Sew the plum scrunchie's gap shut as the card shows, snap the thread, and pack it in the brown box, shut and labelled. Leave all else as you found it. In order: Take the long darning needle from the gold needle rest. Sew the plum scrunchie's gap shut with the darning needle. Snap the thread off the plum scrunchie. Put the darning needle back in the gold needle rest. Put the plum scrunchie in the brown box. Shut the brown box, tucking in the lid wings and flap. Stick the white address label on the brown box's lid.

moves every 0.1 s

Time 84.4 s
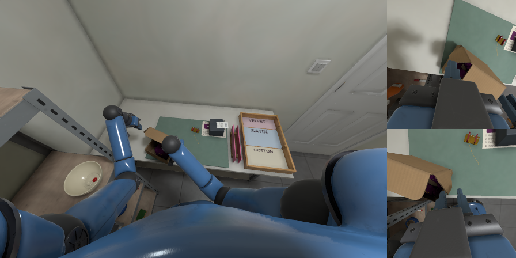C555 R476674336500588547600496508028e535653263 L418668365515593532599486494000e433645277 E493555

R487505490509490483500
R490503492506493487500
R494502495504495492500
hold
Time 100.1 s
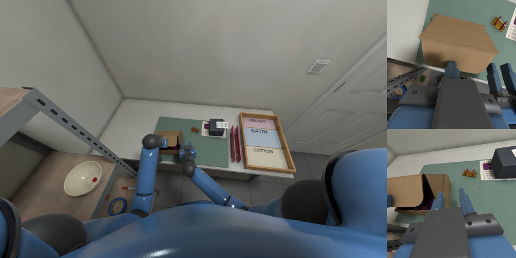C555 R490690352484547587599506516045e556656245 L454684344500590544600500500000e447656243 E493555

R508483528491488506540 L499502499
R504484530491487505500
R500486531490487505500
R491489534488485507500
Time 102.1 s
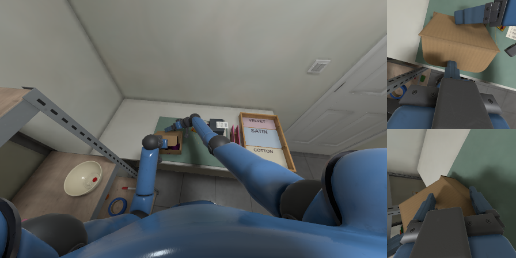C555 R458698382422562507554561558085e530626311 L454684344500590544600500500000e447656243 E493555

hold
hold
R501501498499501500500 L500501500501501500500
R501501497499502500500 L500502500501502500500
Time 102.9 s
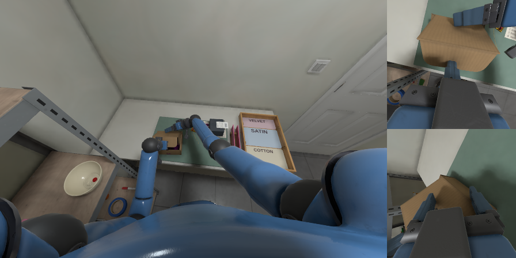C555 R458699380422562508555562557085e531630308 L454687345501587549600500497000e447656239 E493555

R499501498503498500500 L500510504509500500500
R499501498503498500500 L500510505509500500500
R499501498503498499500 L500510505508500500500
R499502499504497499497 L500510504507500500500
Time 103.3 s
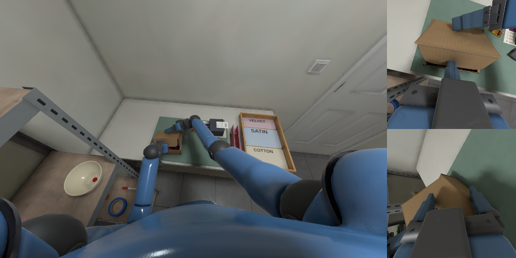C555 R458699380422562509553559561085e531630307 L454691347502580560600500497000e447656233 E493555

R498502498505496499500 L500512503506500500500
R498502498506495499500 L500513502505500500500
R498503497506494499500 L500512501502500500500
R498503497506495499500 L500510499499500500500
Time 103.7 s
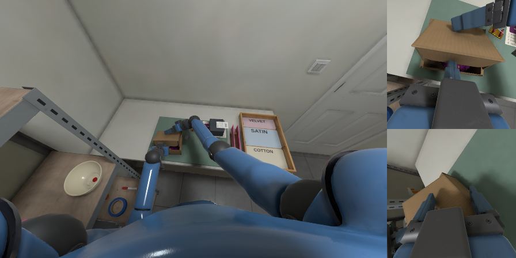C555 R457700379422561509549554569085e530630307 L454697347502576565600500497000e446656229 E493555

R499503498504497499500 L500505500
L500502500
hold
R500502500501499499497
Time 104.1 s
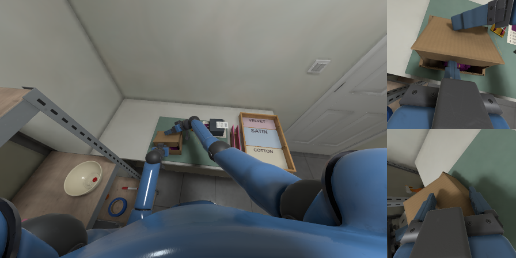C555 R457700379421561509548551571082e530631306 L454698347502576564600500497000e446656229 E493555

hold
hold
hold
hold
R499502498502498499500 L500504499496499500500
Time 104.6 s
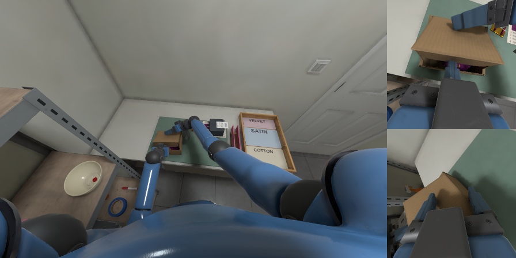C555 R457700379422561509547550572079e530630307 L454699347501577564600500497000e446656229 E493555

R498503497505496499497 L500508497491498500500
R498503498506495499500 L500509497489499500500
R498503498507494499500 L500508498488500500500
R498503498507494498500 L500507497487500500500
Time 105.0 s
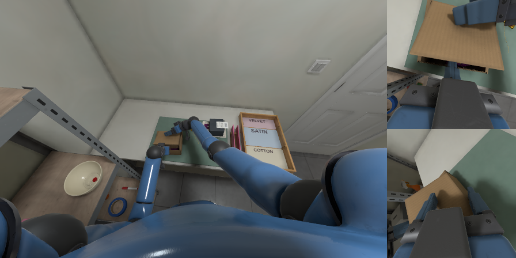C555 R456701378421561508542543580076e530630307 L454702345501587550600500499000e447656235 E493555

R498504498507495498496 L500506497488500500500
R498504498508494498500 L500503494493500500500
R498504497509493498497 L500501491497500500500
R497504498510492499500 L500498491
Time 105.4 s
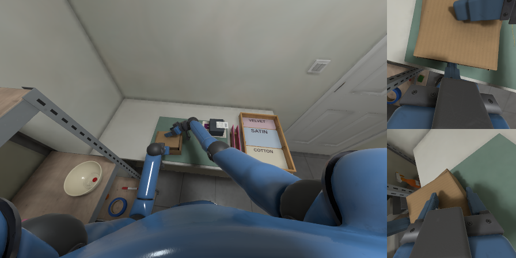C555 R455702377422562508535533588069e529630306 L454703342500591541600500499000e447656238 E493555

R497504498510493499500 L500497492
R498503499506496499500 L500498495
R499502500502498499500
R500501501
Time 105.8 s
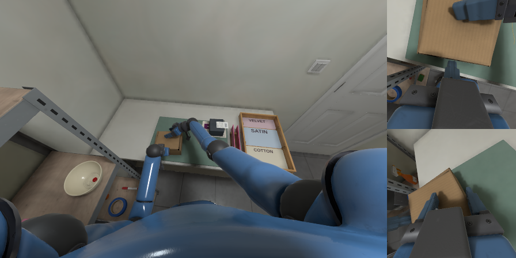C555 R454702377422562508530526592069e528630307 L454703340501591542600500499000e447656236 E493555

hold
hold
hold
R500501499503499499500
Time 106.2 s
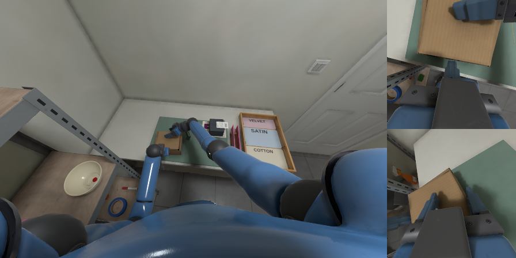C555 R454702377422562508530526592069e528629307 L454703340501591542600500499000e447656236 E493555

R499501499506496499500
R498502499508494499500
R498502501508495499500
R499504500506496499500
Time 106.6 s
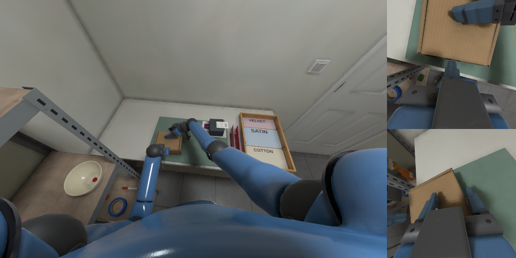C555 R453703376422562509523516596069e528630306 L454703340501591542600500499000e447656236 E493555

R499504500504497499500
R499504501
R500504501
R501504500
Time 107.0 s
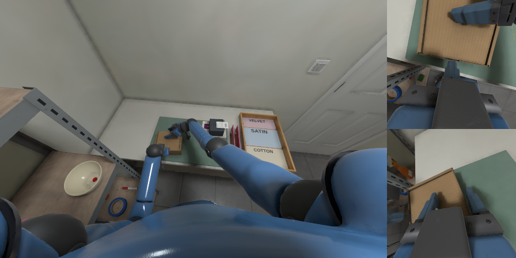C555 R453704377422561508521514597070e527627309 L454703340501591542600500499000e447656237 E493555

hold
hold
R501500501 L500495501
R501495502 L499489502
R501484503 L498484509497502496500
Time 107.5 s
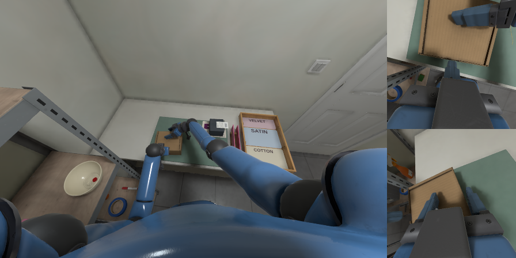C555 R453703376422562508521514597069e528629307 L454700340501591542600500499000e447656237 E493555

R504476503502501499463 L497483516493503492500
R517480502506502497500 L497486520491503491500
R531488502510503495500 L497490522491504490500
R542493501514505493500 L496492525490504489500
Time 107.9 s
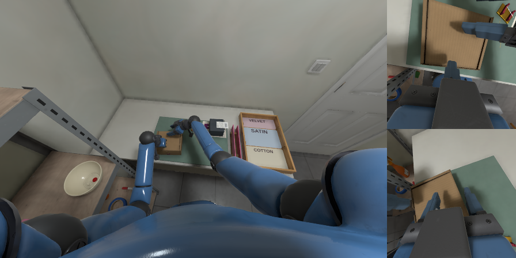C555 R461695377425565516524504597054e534640296 L453694349515594530599486494000e446655252 E493555

R551496500517506491500 L495493528489504488500
R556498500517506489500 L495494528488505487500
R558498501517506488500 L495495528488505487500
R558499501517505487500 L495497524490504489500
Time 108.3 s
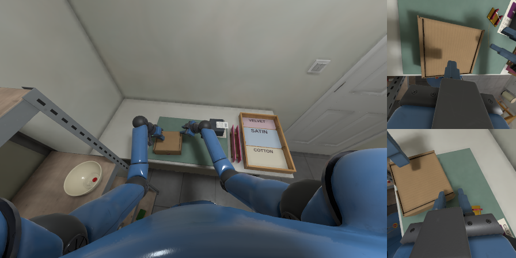C555 R484693378438568539531476592032e544650279 L450692361535593512594466492000e441646276 E493555

R558500501517505487500 L496498516493503492500
R558500501517506486500 L498499508497501496500
R559501499516506485500
R560501499515506485500 L500499500500500500500
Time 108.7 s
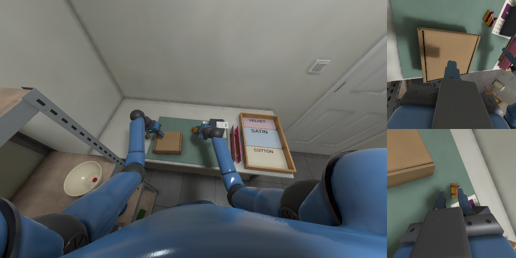C555 R510693378457567560530448580032e551655264 L449692365542591504591458492000e438641284 E493555

R560501500514507484500
R559503500514507483500 L500500500
R558504500513507483500
R559504499512507483500
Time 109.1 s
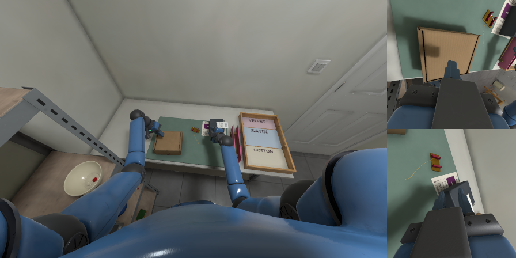C555 R536694377479561577521426564032e554656253 L449692366542591504590458492000e438641284 E493555

R560504499512507482500
R558505500511507482500
R554506502509507484500
R542508507506506488500
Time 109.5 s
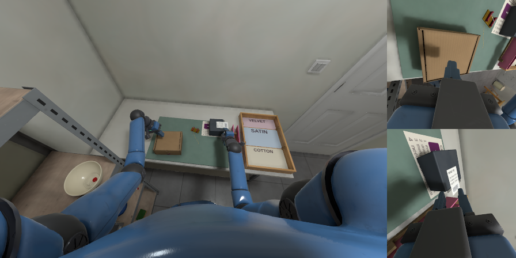C555 R560696378501550587507414550032e554656248 L449692366542591504591458492000e438641285 E493555

R526511516504503493500
R513510518
R506507513500501499500
R503504507
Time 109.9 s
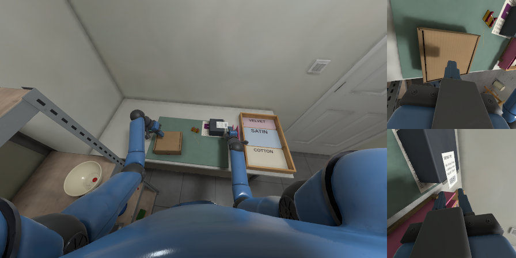C555 R568700384507547588502412547032e555656254 L449692366542591504591458492000e438641284 E493555

hold
hold
hold
R500500501
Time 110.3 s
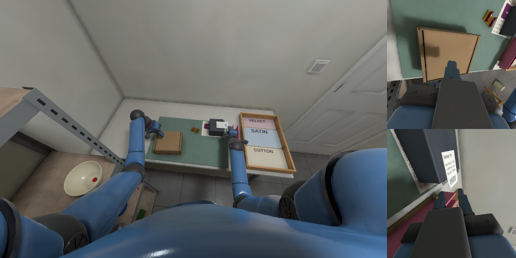C555 R568700384507547588502412547032e555656255 L449692366542591504591458492000e438641285 E493555

R501502507
R501505513
R501508518
R502509520
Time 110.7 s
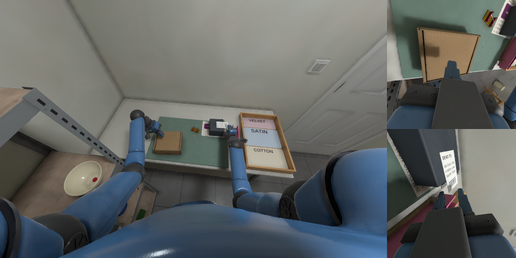C555 R569703390507547588502412547032e556655261 L449692366542591504591458492000e438641284 E493555

R502508517
R501506512
R500503506
hold
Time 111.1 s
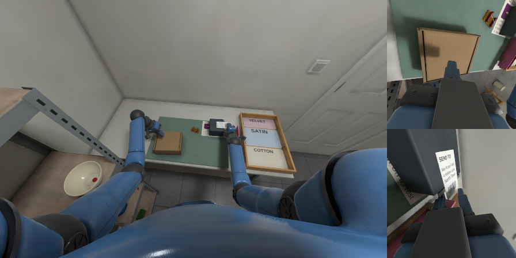C555 R569705395507547588502412547032e556654267 L449692366542591504591458492000e438641284 E493555

R500500499
R500500499500500500468
hold
hold
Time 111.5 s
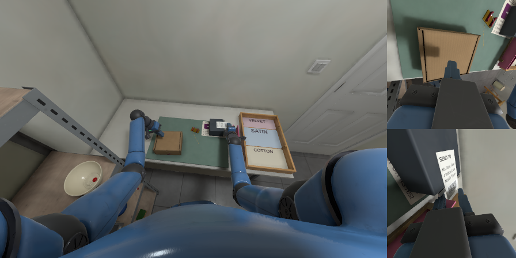C555 R569705395507547588502412547032e556654268 L449692366542591504591458492000e438641284 E493555

hold
hold
hold
hold
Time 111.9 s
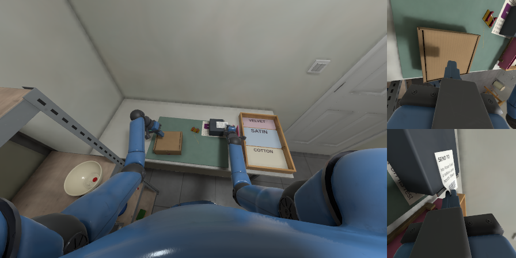C555 R569705396507546588503411546001e556654268 L449692366542591504591458492000e438641285 E493555

R500502499
R500501499 L501499500
R500499499
R500496499499500500500
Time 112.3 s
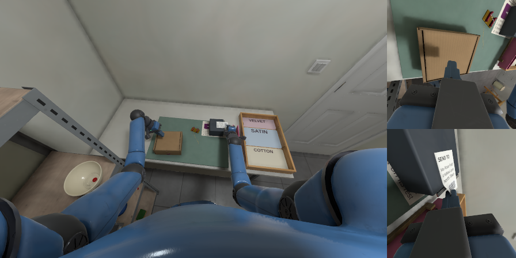C555 R569705395507546588503411546001e556654267 L449691366542591504591458492000e438641284 E493555

R500494499 L500499499
R500493499
R500492499
R500489500
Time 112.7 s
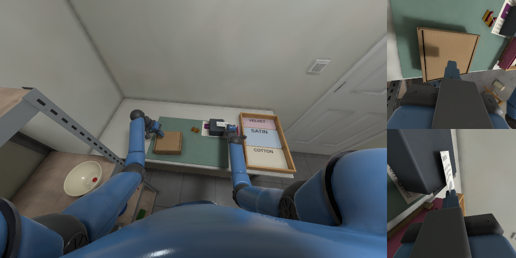C555 R569702395507547588503412547000e556654266 L449691365542591504591458492000e438641284 E493555

R499482500
R496477499
R484479495501500499500
R470486491502499498500
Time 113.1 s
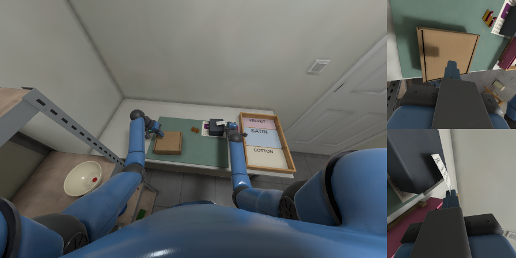C555 R566693394508546588502411546000e555655263 L449691365542591504591458492000e438641284 E493555

R459493487503499498500
R453497485503499497500
R450499484503498497500
R449500484503498497500
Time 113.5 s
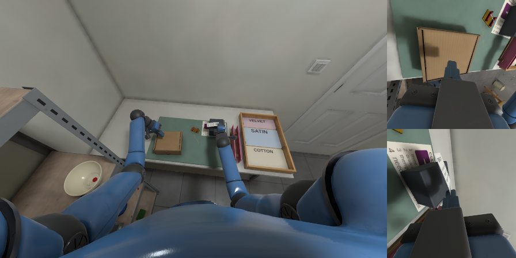C555 R546692388508543590497410543000e553656257 L449691366542591504591458492000e438641284 E493555

R449500484503499497500
R450499485503499497500
R450499485504498497500
R450500484504498497500
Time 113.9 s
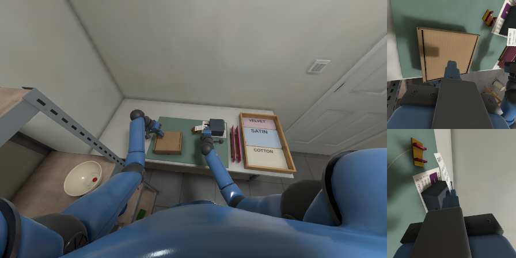C555 R524691381508537592492408538000e551656254 L449691365542591504591458492000e438641284 E493555

R450500484503499497500
R450499484503499497500
R450500484503499497500
R449500485503499497500
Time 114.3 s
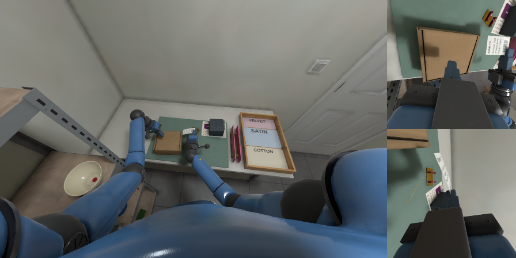C555 R502691374509532594487407533000e546655257 L449691366542591504591458492000e438641284 E493555

R450500485502499497500
R450499484502499497500
R450499484503498497500
R452501485503498497500
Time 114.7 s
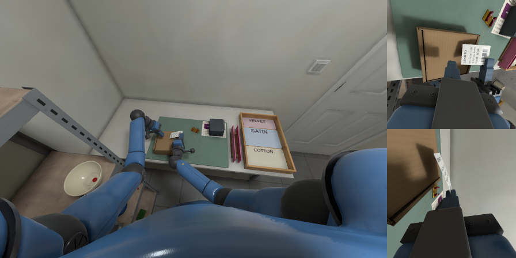C555 R479691366509527596482406529000e535653263 L449691365542591504591458492000e438641284 E493555

R465505489502499498500
R478509493501500499500
R490510497
R498507499
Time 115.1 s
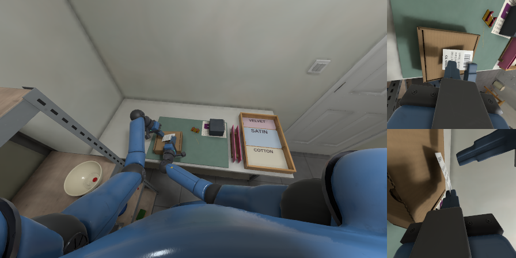C555 R468694363509525596480406526000e525650266 L449691365542591504591458492000e439641284 E493555

R501504500
hold
hold
hold
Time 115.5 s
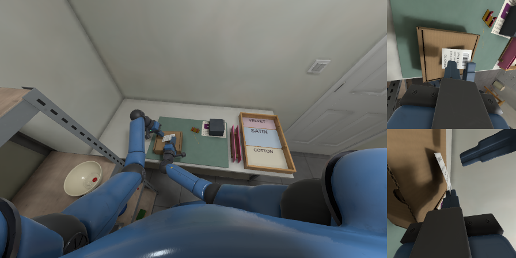C555 R468695363509525596480406526000e525650266 L449691366542591504591458492000e438641284 E493555

R500504500 L501505500
R500508500 L504510500
R500510500 L507518500
R500509500 L508524501
